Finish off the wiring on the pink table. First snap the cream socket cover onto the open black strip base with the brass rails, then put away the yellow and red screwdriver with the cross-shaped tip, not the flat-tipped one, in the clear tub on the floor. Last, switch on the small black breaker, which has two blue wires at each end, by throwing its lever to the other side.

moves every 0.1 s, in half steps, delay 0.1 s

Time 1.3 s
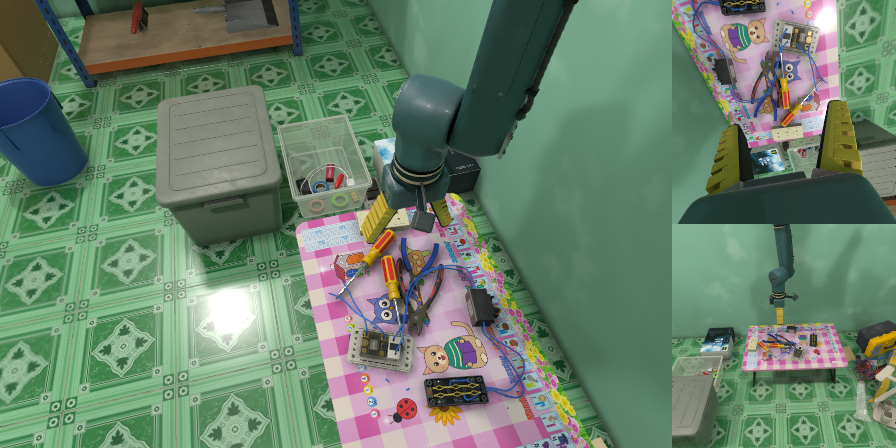C554 R522634347500600500403500475092e535503340

hold
R500504500
R500514500e500514500
R500526500e500526500
R500538500e500538500
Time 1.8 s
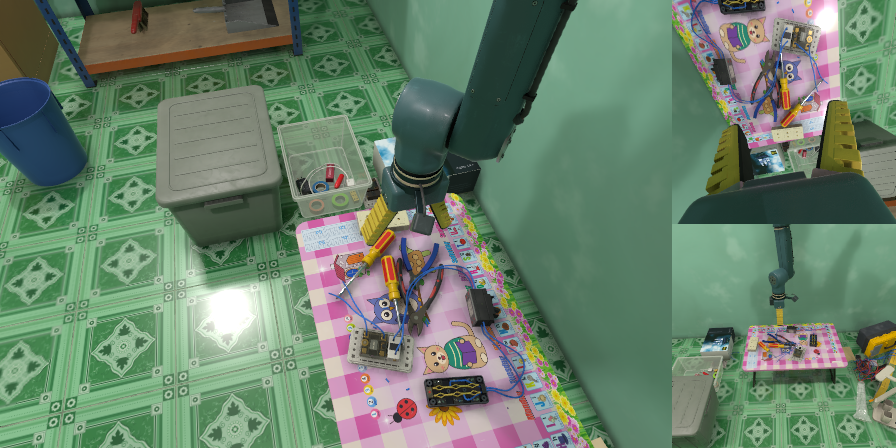C554 R522636347500600500403500475092e535504340

R500548500e498548498
R500550500e498550498
R500544500e500544500
R500542500e500544500
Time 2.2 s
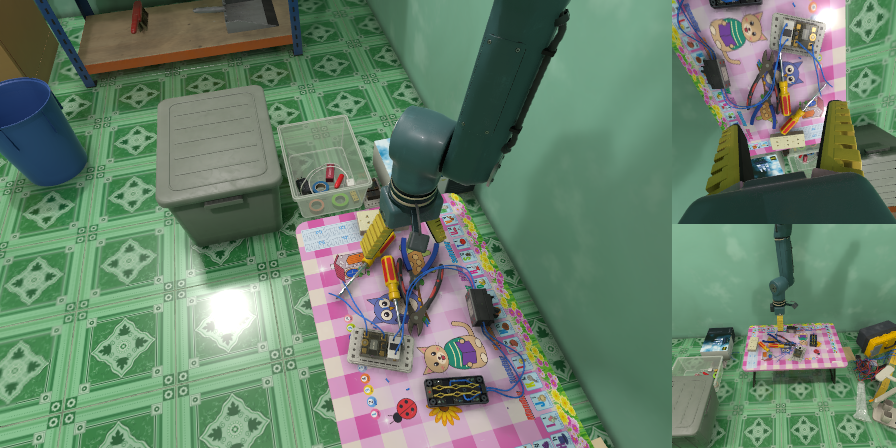C554 R522646347500600500403500475092e535514340

R500540500e500540500
R500540500e500540500
R500540500e500540500
R500540500e500540500
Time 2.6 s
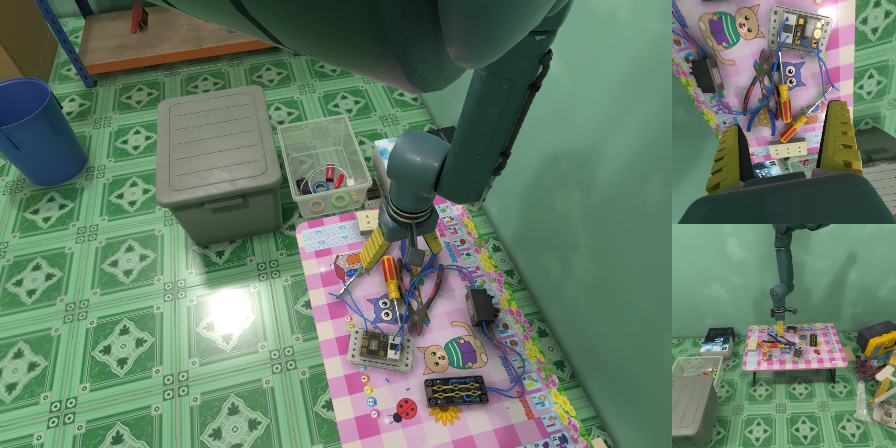C554 R522655347500600500403500475092e535523340

R500538500e500538500
R500536500e500536500
R500534500e500534500
R500534500e500534500
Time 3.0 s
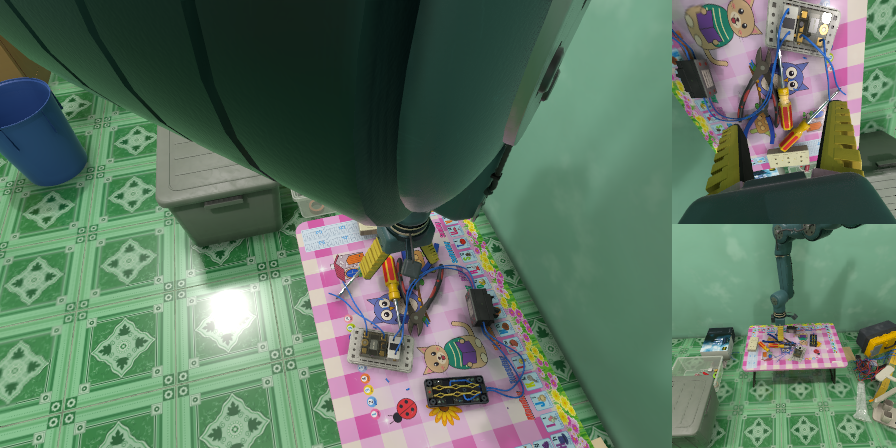C554 R522664347500600500403500475092e535531340

R500534500e500534500
R500532500e502532502
R500526500e503526505
R500514500
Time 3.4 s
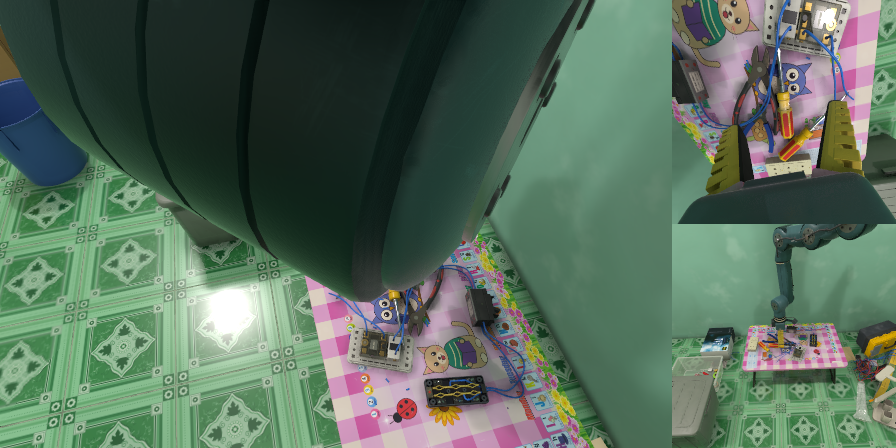C554 R522671347500600500403500475092e535539340

hold
hold
hold
hold
hold
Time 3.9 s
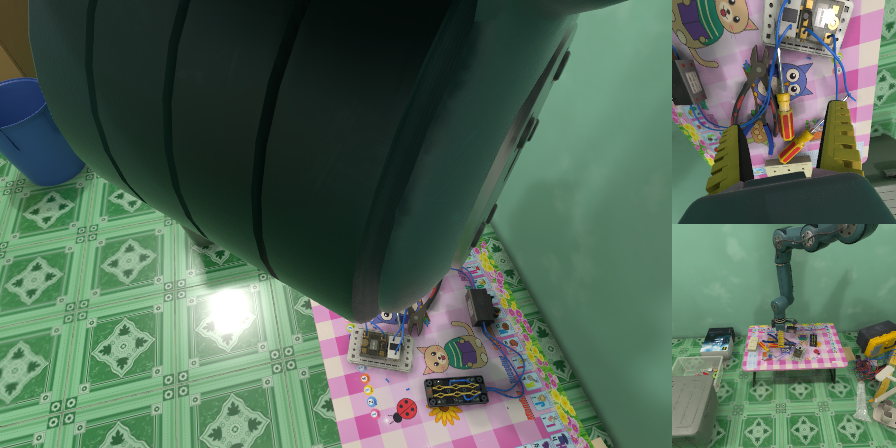C554 R522672347500600500403500475092e535540340

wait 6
B495500500
B484500500
B470501500
B457501500
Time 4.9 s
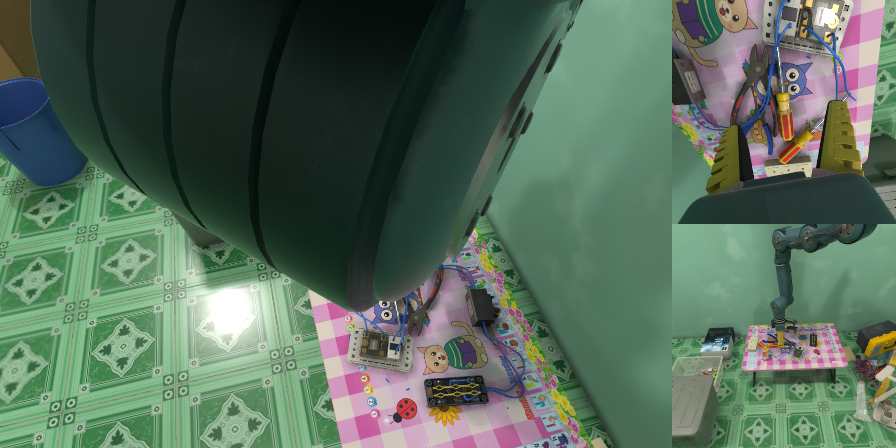C554 R521672348500600500403500475092e535540343

B448501500
B442501501
B439501501
B439501500
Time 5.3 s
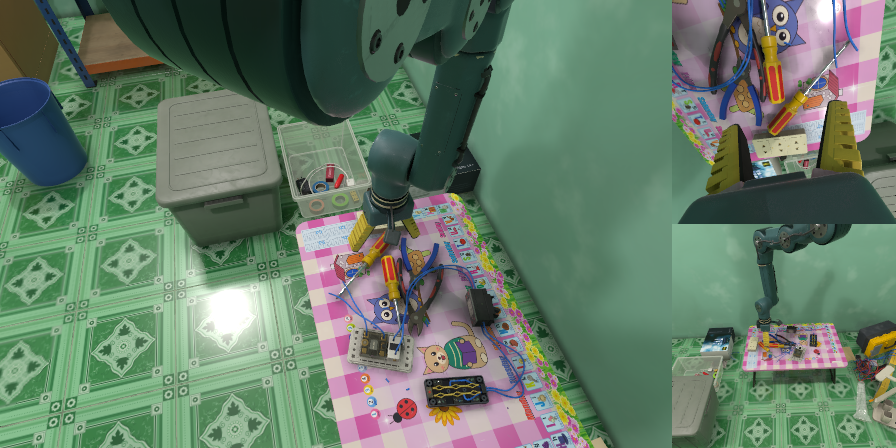C554 R516672370500600500403500475092e530540364

B444501500
B453501500
B464501500
B477501500
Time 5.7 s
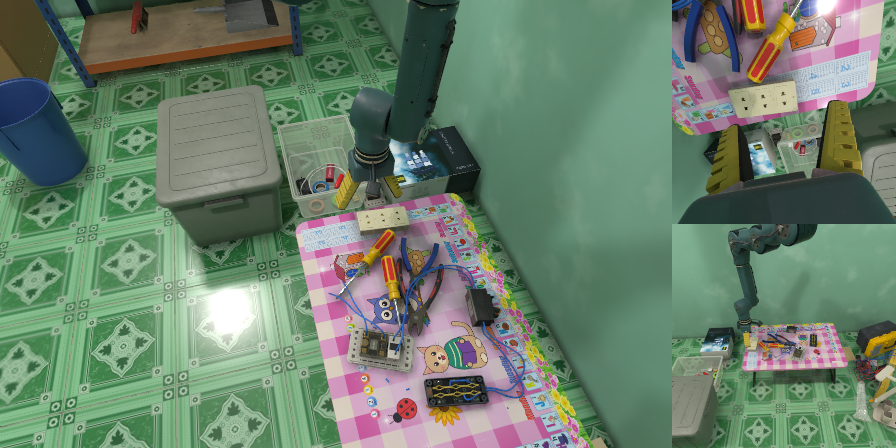C554 R510672395500600500403500475092e524540387

hold
hold
hold
hold
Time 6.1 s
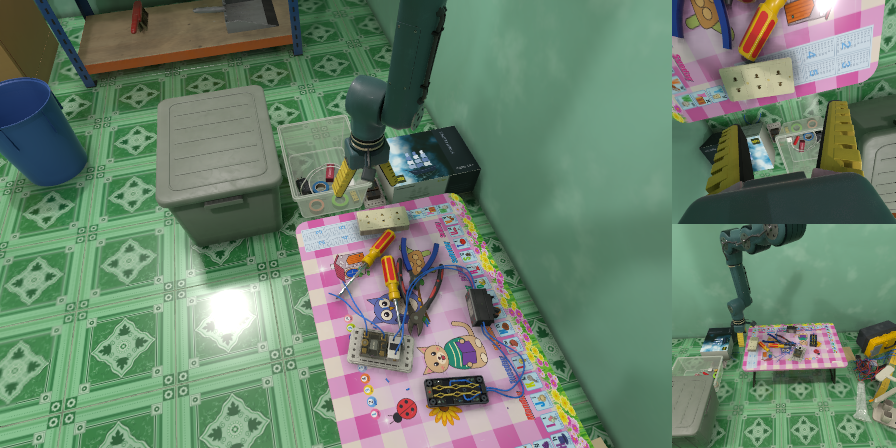C554 R509672400500600500403500475092e522540393

hold
hold
hold
R500500498500492500467
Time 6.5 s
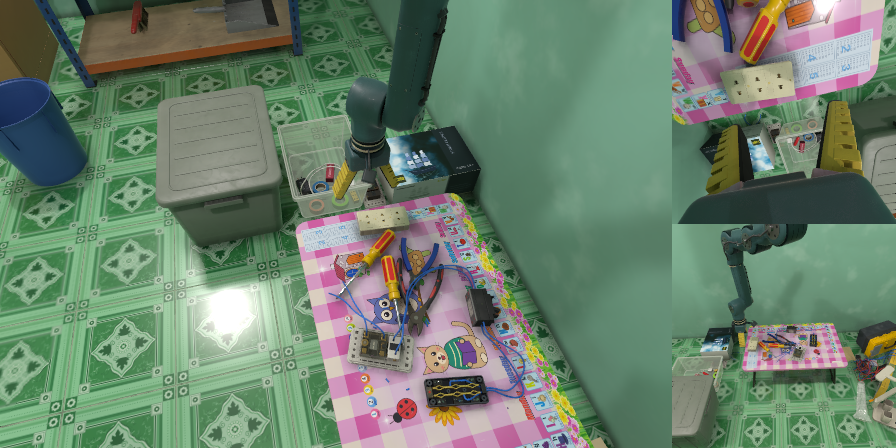C554 R509672400500600500403500475092e522540393

R501500496500482500500
R500502492500468500500
R499502487500454500500
R499502485500442500500
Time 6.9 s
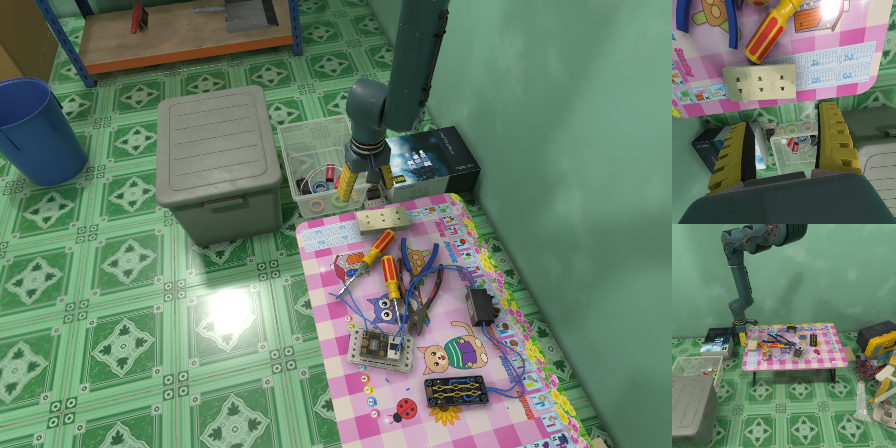C554 R509672399500600500408500462072e523541393

R501502486500438500500
R501502486500436500500
R499502485500436500500
R499502485500436500500
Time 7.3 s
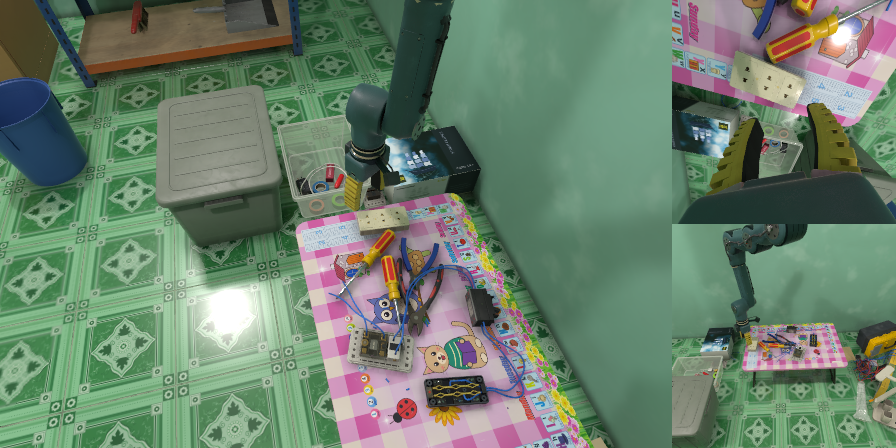C554 R509672396500600500434500425059e524541392

R499502485500436500500
R499502484500436500500
R499504484500436500500
R501504486500440500500
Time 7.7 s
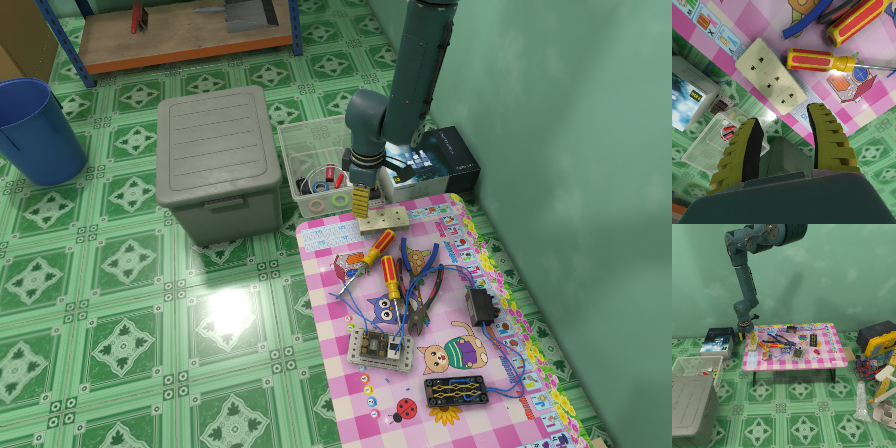C554 R509673392500600500477500403059e526542390

R500502488500446500500
R500500492500460500500
R499500496500476500500
R500500498500490500500
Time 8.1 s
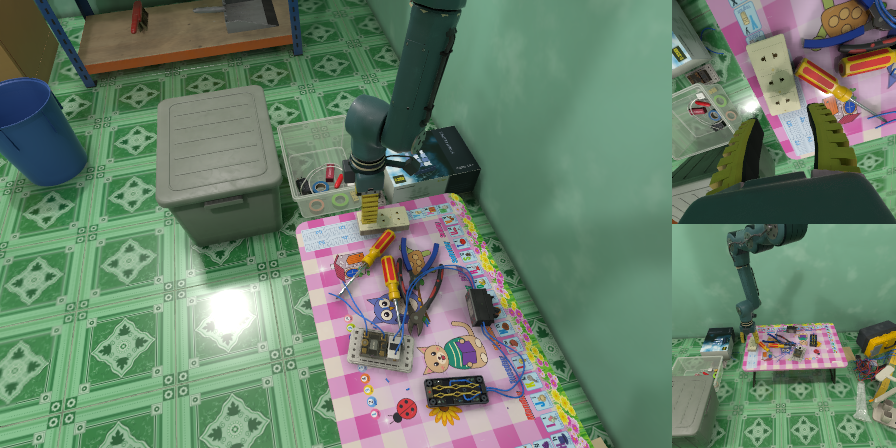C554 R509673390500600500516500401059e527543389

hold
hold
R498500500500500500500
hold
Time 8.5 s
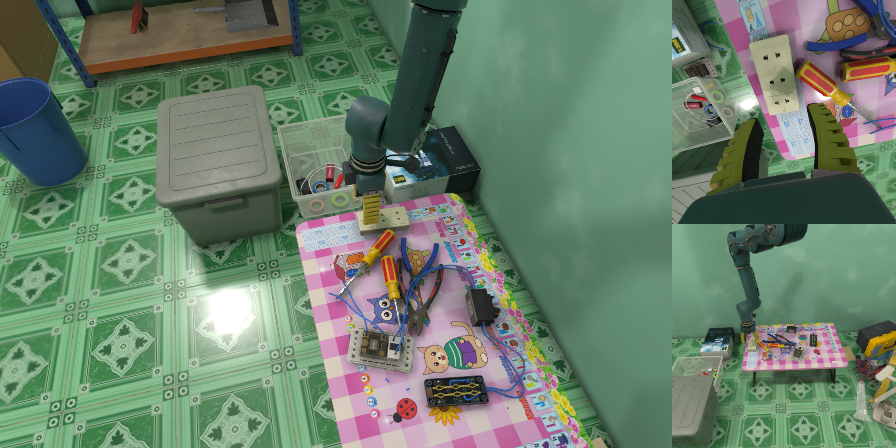C554 R509673389500600500520500402059e527543389

hold
hold
R502510500500502500500
R500520502500504500500
R500534502500508500500
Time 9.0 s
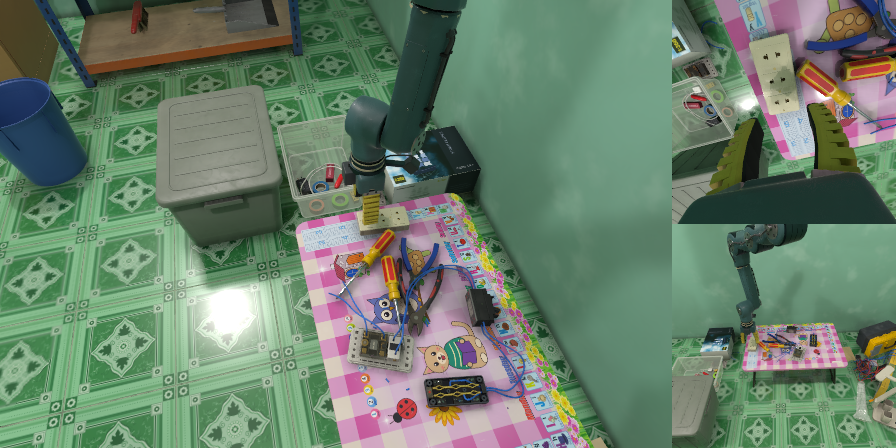C554 R509674389500600500520500402059e527544389

R500542502500508500500
R500542500500506500500
R500538500
R500530502
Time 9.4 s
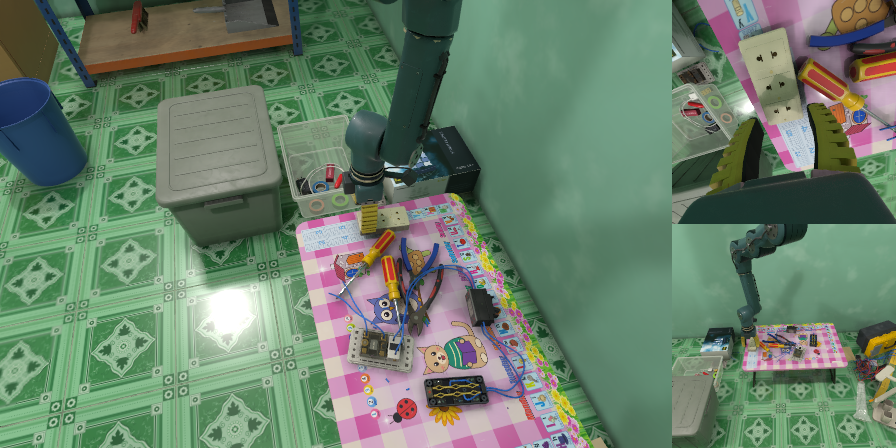C554 R509682390500600500515500401059e525551386

R500522500
R500512500
hold
hold
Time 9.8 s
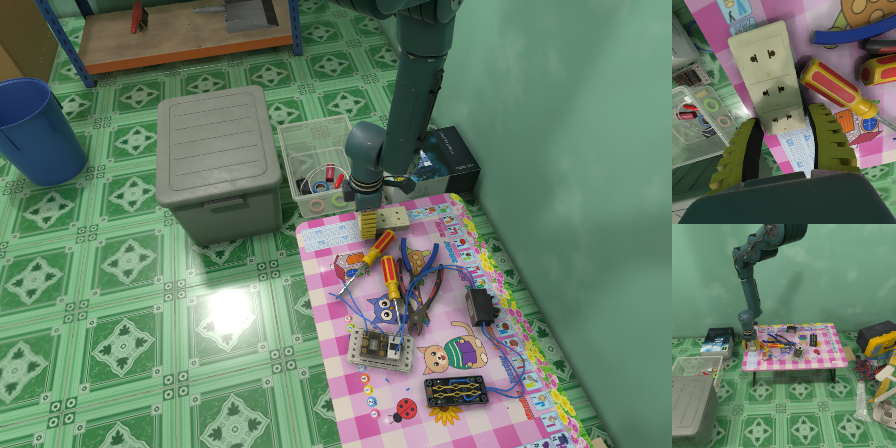C554 R508688390500600500514500401059e523556384

R500500500500500500460
R500500500500500500460
R500500500500500500460
R500500500500500500490
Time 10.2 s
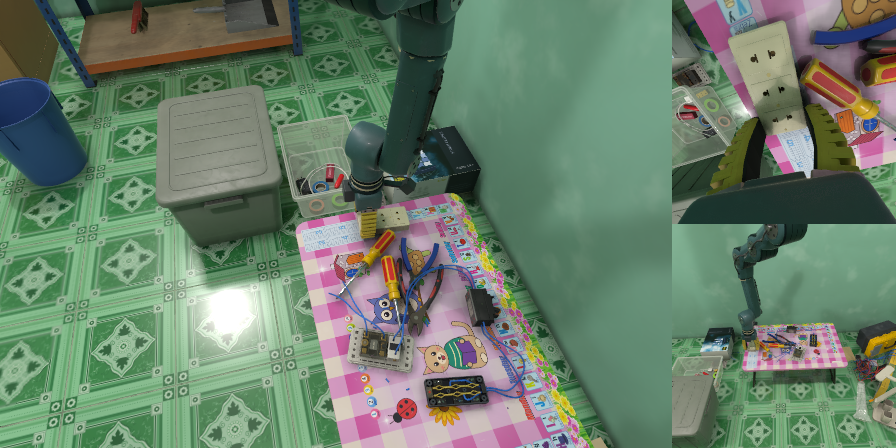C554 R508687390500600500515500401052e523556384

R500500500500500500490
R500502500500500500490
R500502500500500500490
R500502500500500500490
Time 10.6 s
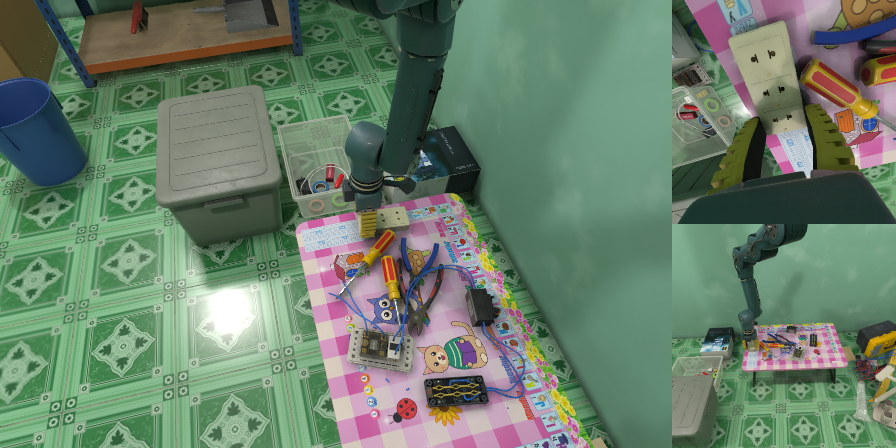C554 R508687390500600500515500401051e523556384

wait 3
R500490500
R498474500
R495450495
R485432483
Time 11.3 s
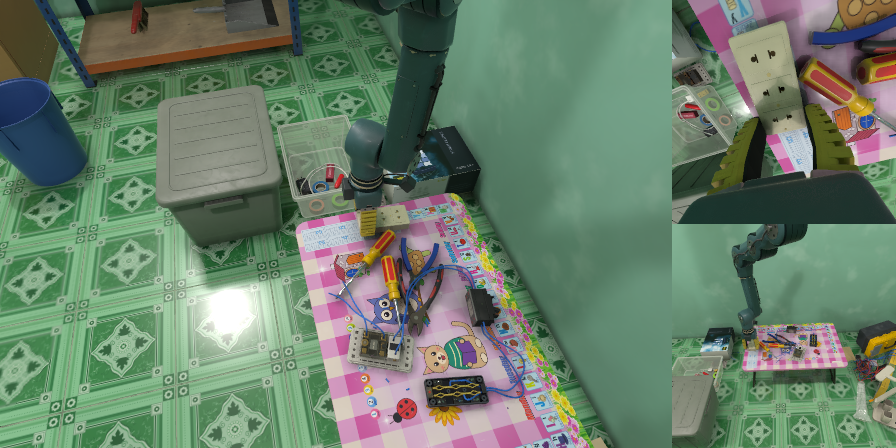C554 R508685390500600500514500401051e524554385

R463440460
R443460439
R430480424
R426490421500502500500
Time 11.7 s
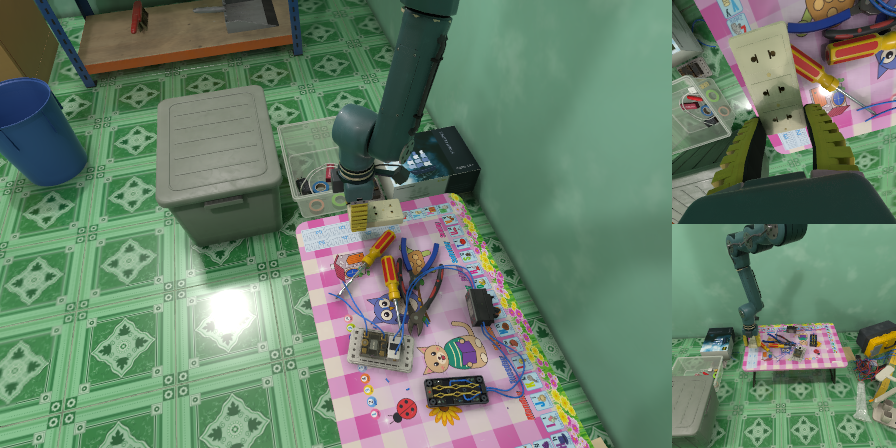C554 R501673382500600500514500401051e525544390

R428496422
R428496422
R428494422
R428494422
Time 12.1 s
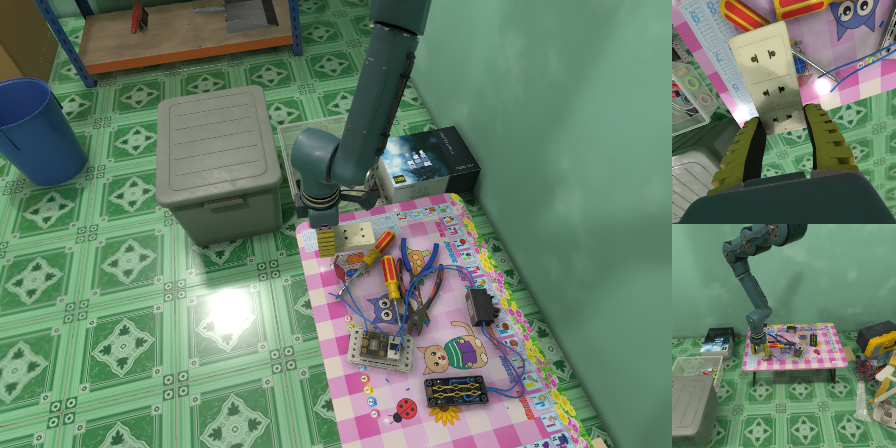C554 R486671365500600500514500401051e517550392

R431496427500502500500
R437496432
R448496434
R464496435
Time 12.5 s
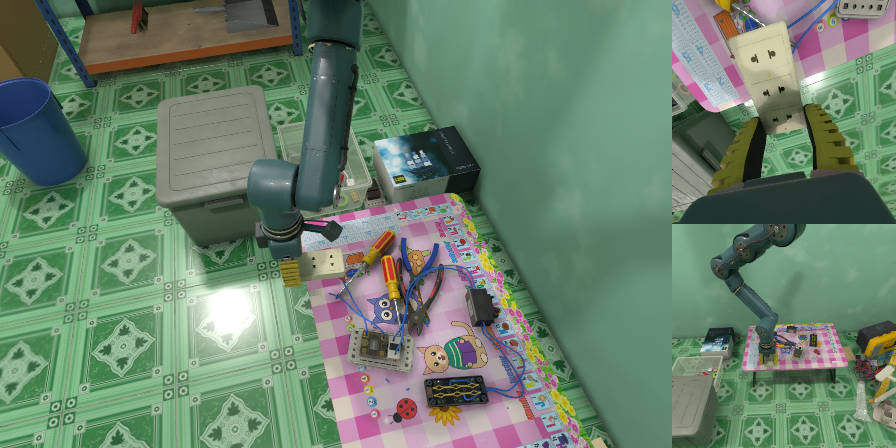C554 R471670350500600500513500401051e492557396

R477496432
R498498420498502500500
R518500412500504500500
R535500417e474548448
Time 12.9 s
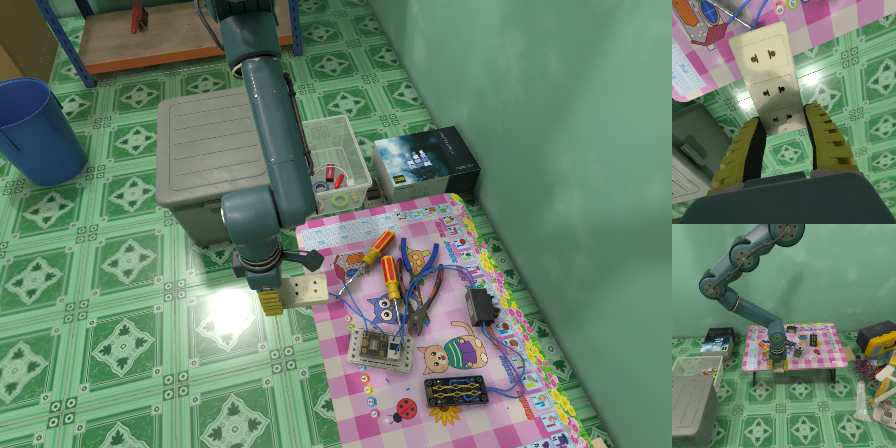C554 R465669334500600500512500401051e462561390

R537500432500502500500e443534439
R528500444e460530449
R534500444500502500500e478534447
R562498435e478542430
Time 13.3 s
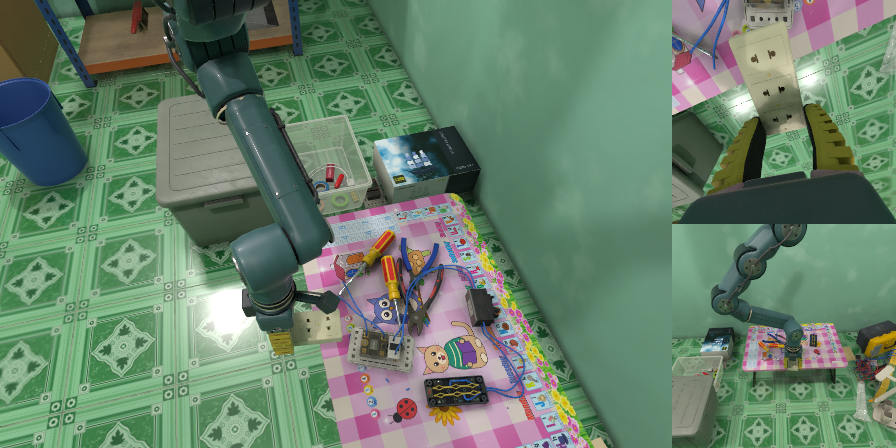C554 R471669318500600500511500401051e454570378

R576498440500502500500e461538412
R575500464e447526401
R576500487500502498500e455520403
R590500500e478524401
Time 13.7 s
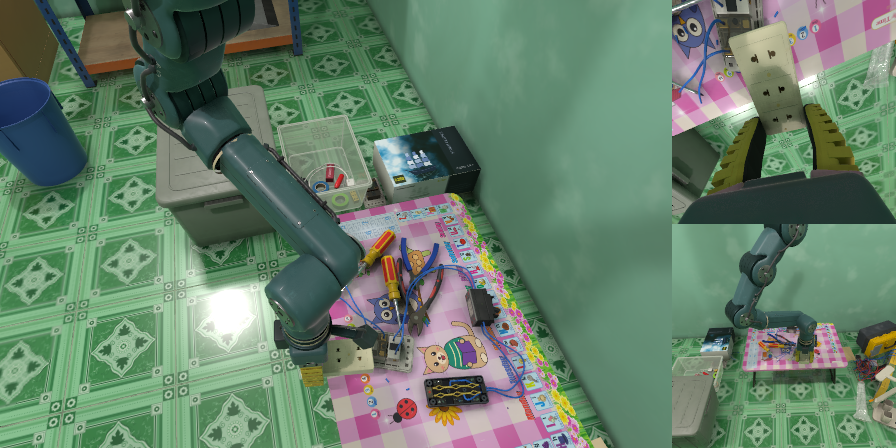C554 R486669307499600500509500400051e446577360

R601498505e505530405
R605498505e534536423
R607498506502502498500e556538444
R607500508e572538460
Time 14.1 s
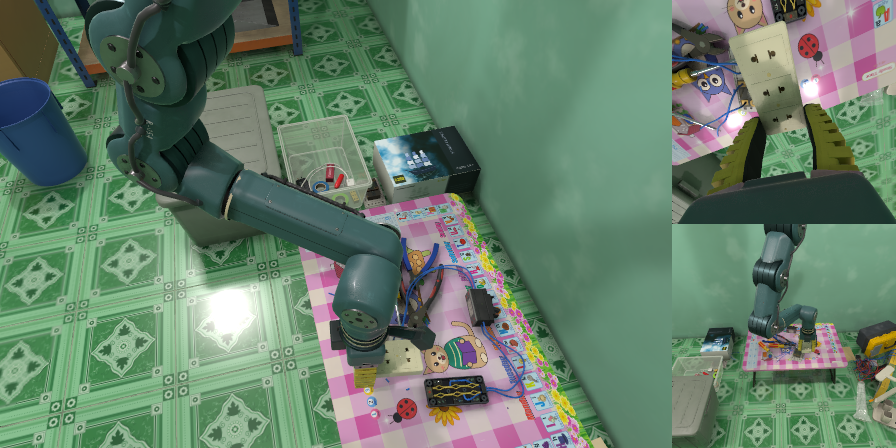C554 R507669307500600499508499400051e445584340

R605498505500502500500e578534469
R604498503500502500500e584530477
R604498503e589524484
R597498504e586518487
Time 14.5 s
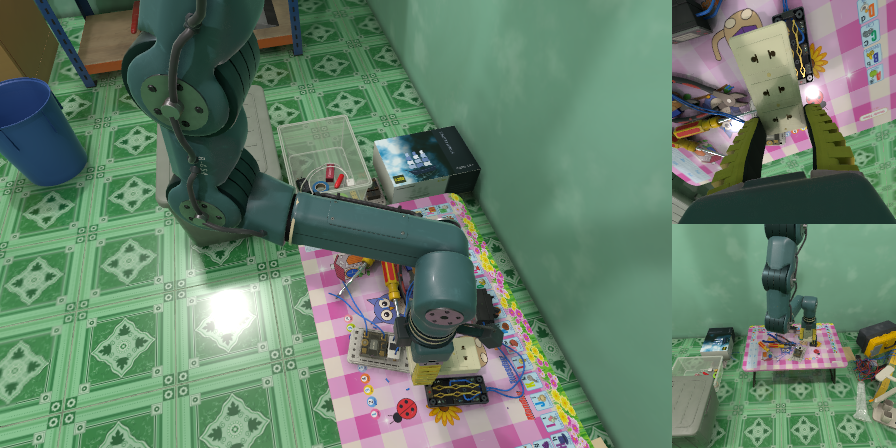C554 R530669308500600500507500400051e462591332

R587498504e576512489
R563498503500502498500e557506493
R538498502e535502497
R516500501e516500499
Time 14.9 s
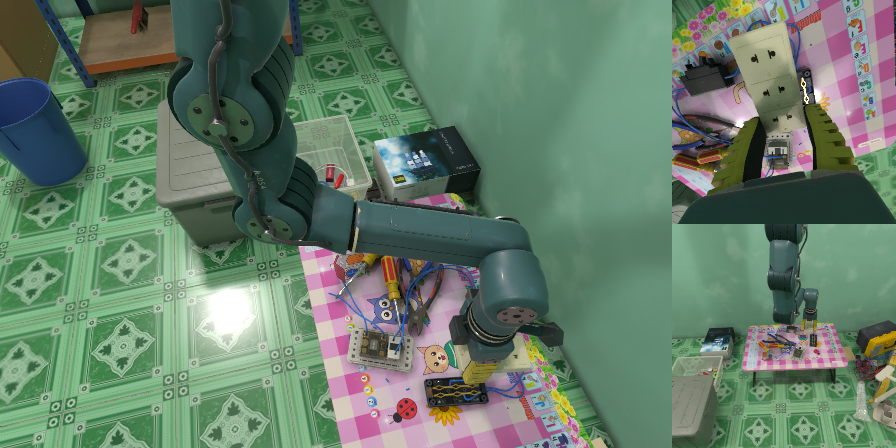C554 R548669308500600500506500400051e478594330

Re504500499
hold
hold
hold
R493504494
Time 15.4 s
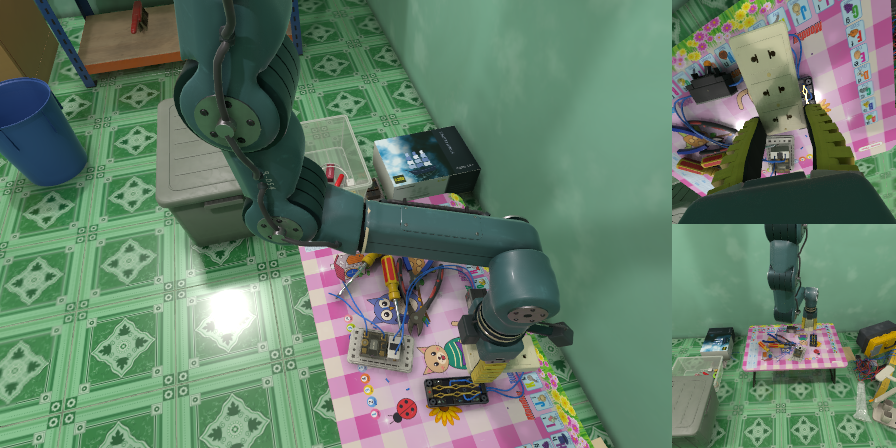C554 R550669308500600500506500400051e480594330

R480512488
R462522478500498500500
R448530467
R441538461498498502500
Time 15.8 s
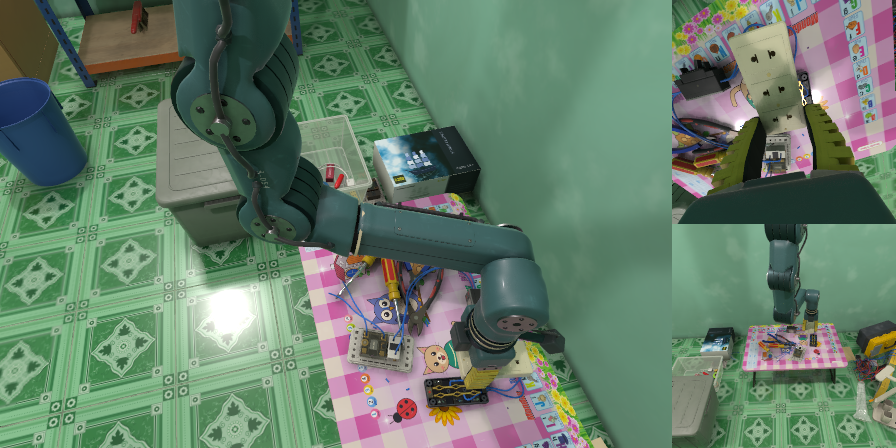C554 R546671306500600500506500400051e478594330

R442542464498498502500
R464542478
R486538491
R500530498
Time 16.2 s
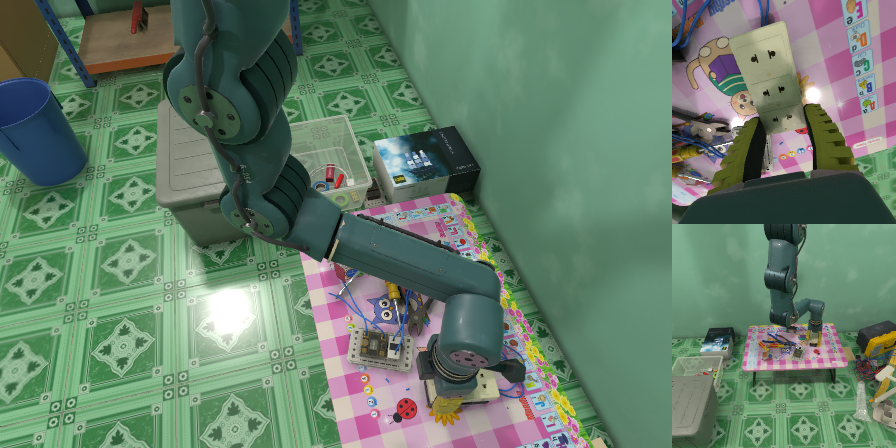C554 R535680299500600500507500400051e474594332

R500524500
R500518500
R500514500
R500508500
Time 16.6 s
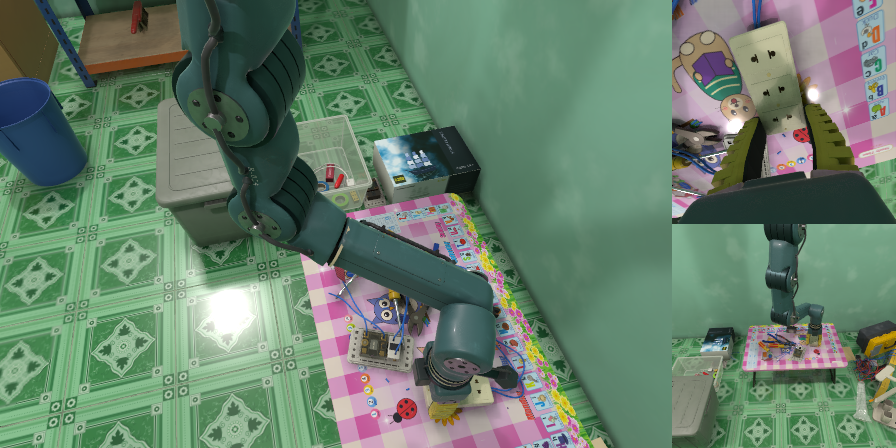C554 R535686299499600500507500400051e477594331

R500502500500500500511
hold
hold
hold
